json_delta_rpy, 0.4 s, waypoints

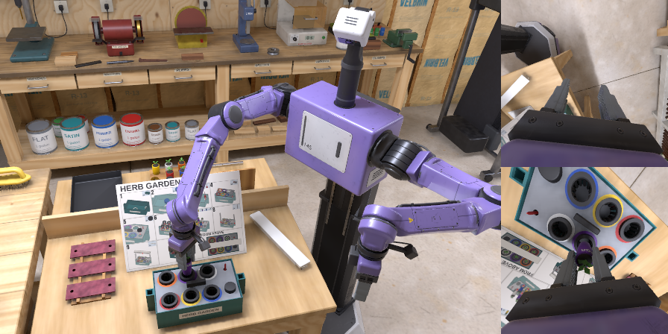R 627 -88 140, 0 0 -100, 96 29 0, 30. L 431 386 313, 0 0 -100, 85 53 0, 54. Base. Camera 1116 675 1152, -57 -58 -59, -74 68 4

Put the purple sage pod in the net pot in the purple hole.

{"right": {"position": {"x": 0.0, "y": 0.0, "z": -36.5}, "rotation": {"roll": 0.0, "pitch": -0.2, "yaw": -0.2}, "grip": 0.30}, "left": {"position": {"x": -0.4, "y": 0.1, "z": -0.1}}}
